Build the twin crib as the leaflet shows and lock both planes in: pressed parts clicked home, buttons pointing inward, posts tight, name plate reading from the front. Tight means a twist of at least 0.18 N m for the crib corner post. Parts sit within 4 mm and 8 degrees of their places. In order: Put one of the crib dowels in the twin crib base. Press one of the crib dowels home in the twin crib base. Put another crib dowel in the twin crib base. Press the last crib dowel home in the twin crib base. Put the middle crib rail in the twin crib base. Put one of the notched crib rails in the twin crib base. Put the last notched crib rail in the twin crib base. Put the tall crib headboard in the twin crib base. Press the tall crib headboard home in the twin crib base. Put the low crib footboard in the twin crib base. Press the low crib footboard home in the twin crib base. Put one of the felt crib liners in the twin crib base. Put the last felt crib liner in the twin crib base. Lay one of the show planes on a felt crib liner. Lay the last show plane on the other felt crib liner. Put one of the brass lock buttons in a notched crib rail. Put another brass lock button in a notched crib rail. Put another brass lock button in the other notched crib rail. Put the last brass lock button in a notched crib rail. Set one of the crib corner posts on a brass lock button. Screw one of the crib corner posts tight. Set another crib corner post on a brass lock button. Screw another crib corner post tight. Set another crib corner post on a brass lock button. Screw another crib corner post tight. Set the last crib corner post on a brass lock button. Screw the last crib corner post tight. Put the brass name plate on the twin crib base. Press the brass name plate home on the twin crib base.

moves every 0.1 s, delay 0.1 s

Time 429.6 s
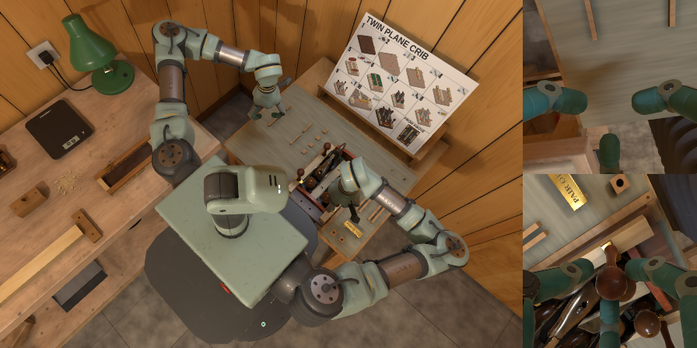C567 R559758332500600500402500519031t500476647i520512647m479512646e608706281 L502749412500600500591500459040t500528633i524486632m476486633e434675421

R500499499500435500500
R500498499500435500500
R499498499500435500500
R500498499500435501500
R500499498500435501500
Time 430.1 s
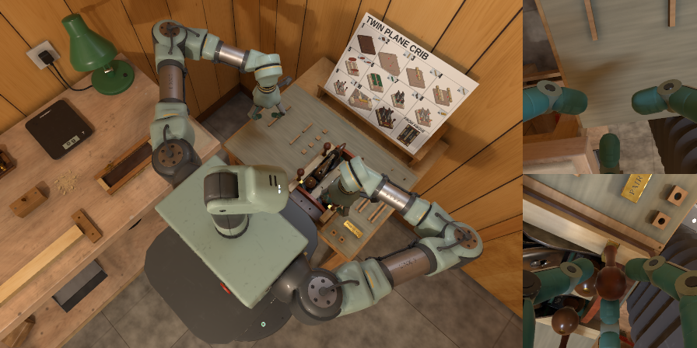C567 R559758332500600500434500425031t500476647i520512647m479512646e610694283 L502749412500600500591500459040t500528633i524486632m476486633e434675421

R500499498501435501500
R499499498501435500500
R499499499501435500500
R500498499500435500500
R500498499500435500500
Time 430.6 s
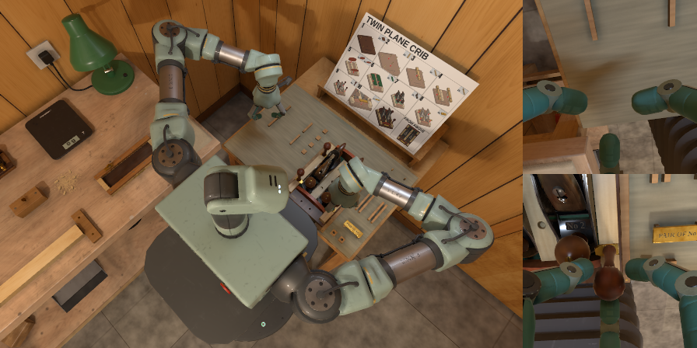C567 R559758332500600500531500405031t500476647i520512647m479512646e610684285 L502749412500600500591500459040t500528633i524486632m476486633e434675421

R500498499500435500500
R500499499500435501500
R500499499500435501500e496476507
R500499499501435501500
R500499499501435500500
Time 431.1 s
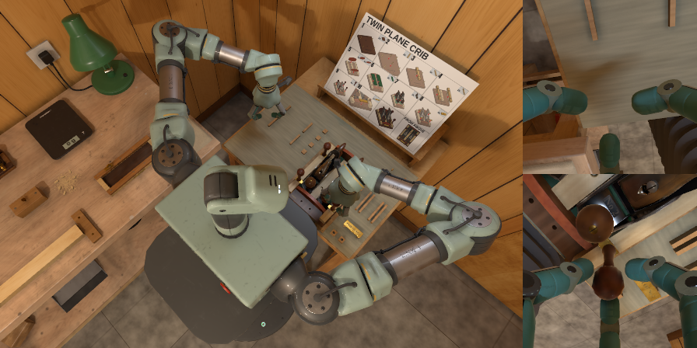C567 R559758332500600500597500478031t500476647i520512647m479512646e609674289 L502749412500600500591500459040t500528633i524486632m476486633e434675421

R499499498500435500500
R499499498500435500500
R500498499500435500500
R500499499500435500500
R500499499500434500500
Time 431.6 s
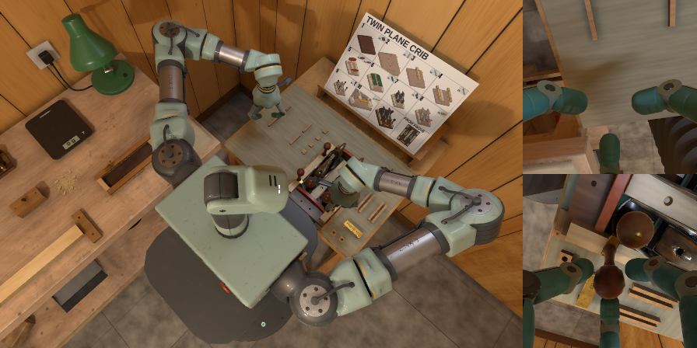C567 R559758332500600500569500573031t500476647i520512647m479512646e606664292 L502749412500600500591500459040t500528633i524486632m476486633e434675421

R500499499500435501500
R500498499500435501500
R500499498500439500500
R499499498501457500500
hold
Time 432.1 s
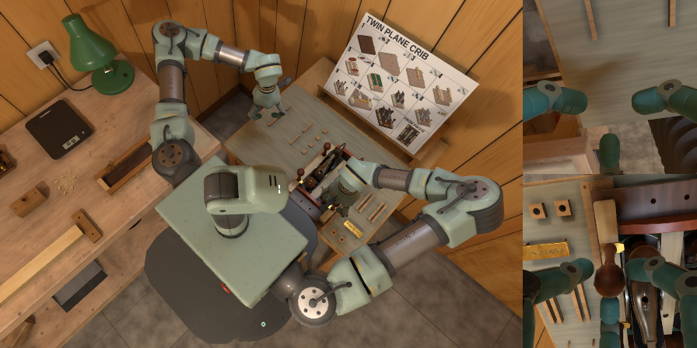C567 R559758332500600500475500597031t500476647i520512647m479512646e602656296 L502749412500600500591500459040t500528633i524486632m476486633e434675421

R500499499500495500500
hold
hold
Rt500505500i496498500m503498500
Rt500512500i490494500m510494500
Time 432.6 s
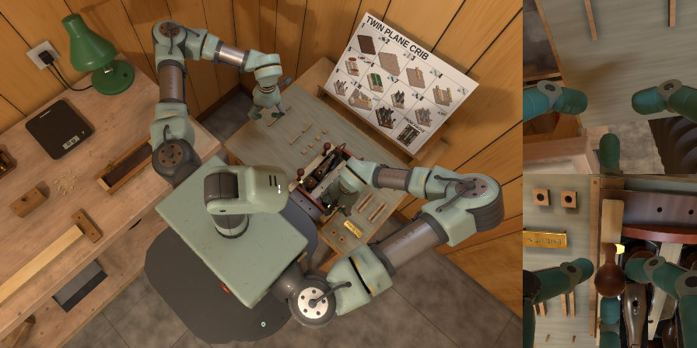C567 R559758332500600500466500594031t500476647i520512647m479512646e601654297 L502749412500600500591500459040t500528633i524486632m476486633e434675421

hold
Rt500502498i497498498m502499499
Rt500505495i493495494m504498496
Rt500508494i489493492m508496494
R500499499500504500500t500505497i493495496m504498497
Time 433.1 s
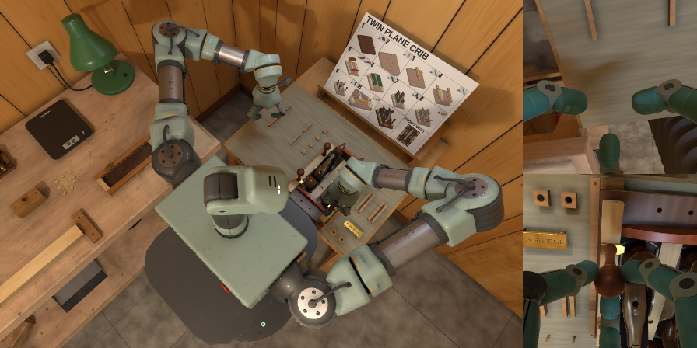C567 R559758332500600500466500594022t500481646i517510647m484509646e601654297 L502749412500600500591500459040t500528633i524486632m476486633e434675421

R500498498500523500500i494495497
R500498498500545500500
R500498498500560500500m503498499
R500498498500565500500
R500498499500565499500t500506498i492496496m504496498
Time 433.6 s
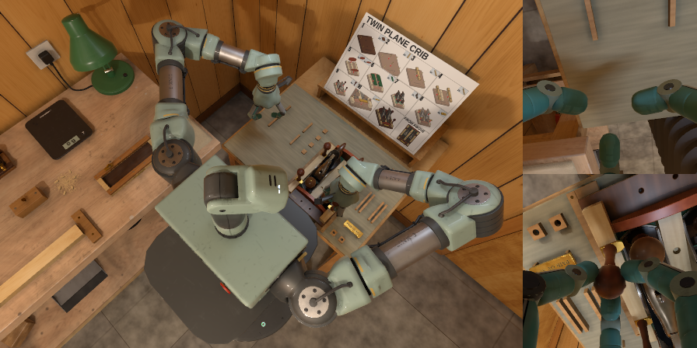C567 R559758332500600499521501598022t500480646i517509646m485510646e603658295 L502749412500600500591500459040t500528633i524486632m476486633e434675421

R500498499500565499500t500507497i491496495m505496497
R499498499500565499500t500508497i490495495m506495497
R500498499501566500500
R500498499501566500500
R500498499501565500500e505519492
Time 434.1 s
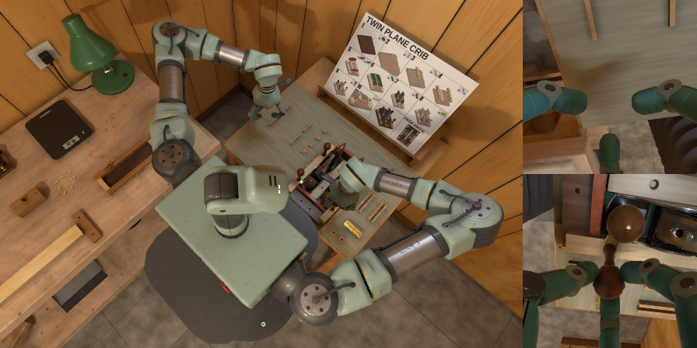C567 R559758331500600500595500531021t500480646i516509646m484509646e607667291 L502749412500600500591500459040t500528633i524486632m476486633e434675421

R500498499500565500500
R500498499500565500500
R500498499500566500500
R500498500500565499500
R500498499500565499500
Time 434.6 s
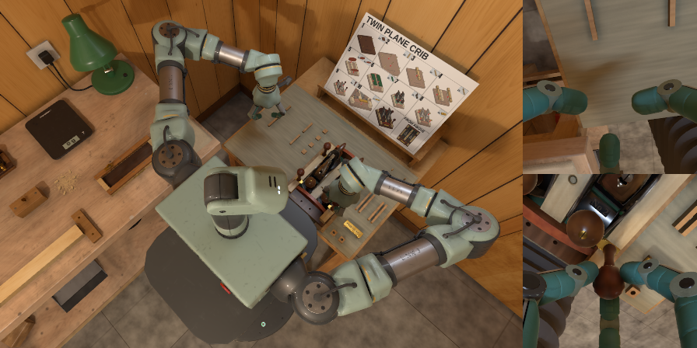C567 R559758331499600500575500434021t500481646i516509646m484509646e609677287 L502749412500600500591500459040t500528633i524486632m476486633e434676421

R500498499500565499500
R500499499500566500500i493494496m507494496
R500499499500565500500
R500498499500565500500
R500498499500565499500
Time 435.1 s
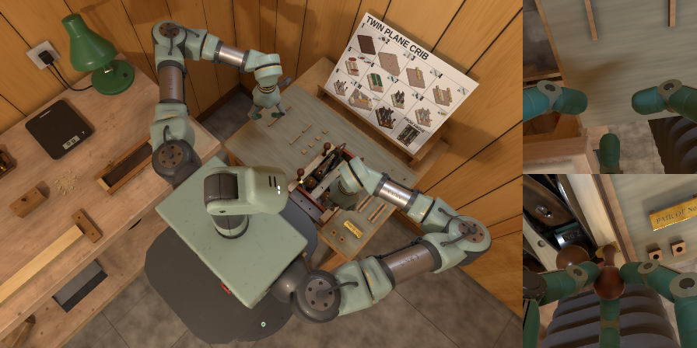C567 R559758331500600500482500402021t500481646i516509646m484509646e610687285 L502749412500600500591500459040t500528633i524486632m476486633e434676421

R500498499500566499500
R500498499500565500500
R501498499500565500500
R501498499500565500500
R501498499500566499500
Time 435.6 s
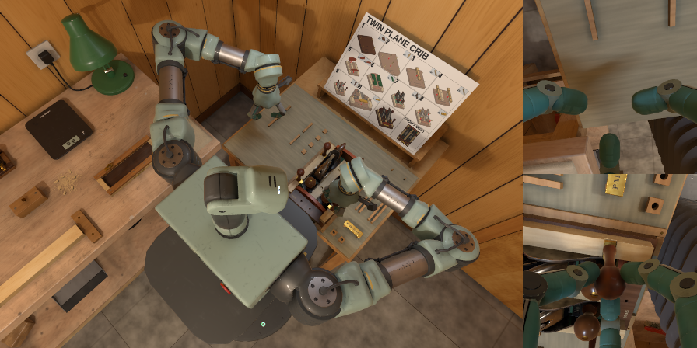C567 R559758332499600500410500456021t500481646i516510646m484510646e610698282 L502749412500600500591500459040t500528633i524486632m476486633e434676421

R500498499500565499500
R500498499500565500500t500506497m507492495
R500498499500561500500
R500498498500542500500
R500498498500520500500
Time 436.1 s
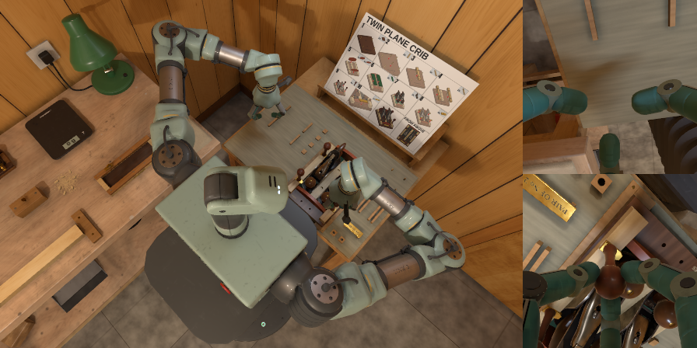C567 R559758332500600500421500561021t500481646i517509646m485510646e607708281 L502749412500600500591500459040t500528633i524486632m476486633e434676421

R500498498500505500500
hold
hold
Rt500505498i493496497m504494497
Rt500502499i498499499m501498499
Rt500499500i501500500m499500500
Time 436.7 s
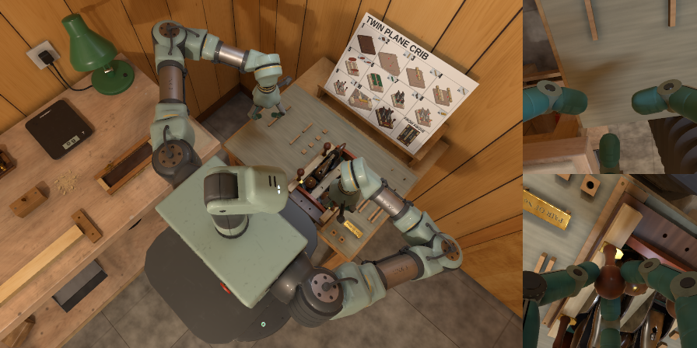C567 R559758332500600500428500569021t500481646i517509646m484510646e606710281 L502749412500600500591500459040t500528633i524486632m476486633e434676421

Rt500498500i502501500m498501500
Rt500497500i502501500m498501500
hold
R500499499500496500500
R500499499500477500500t500499500i501500500
R500499499500455500500t500499500m498501500
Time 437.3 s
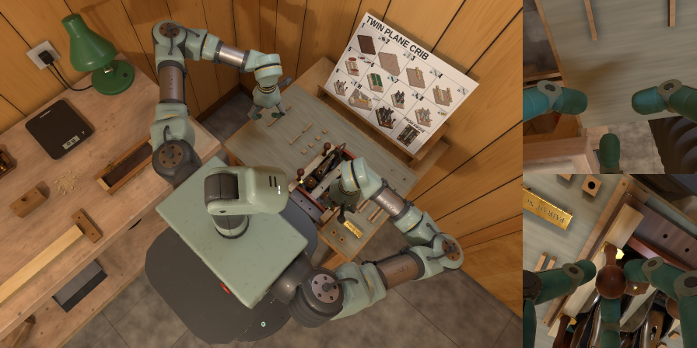C567 R559758332500600500427500568028t500478646i519511646m482511646e607710281 L502749412500600500591500459040t500528633i524486632m476486633e434676421

R499499498500440500500i501501500
R499499499500435500500t500499500
R500499499500435500500m499500501
R500499499500435500500
R500498498500435501500
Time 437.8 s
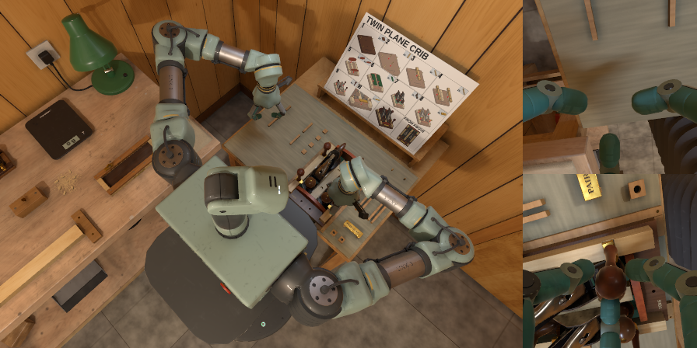C567 R559758332500600500400500499030t500477646i520512646m480512646e609700282 L502749412500600500591500459040t500528633i524486632m476486633e434676421

R500498498501435501500
R500498499501435501500
R500499499501435500500
R500499499500435500500
R499499499500435500500
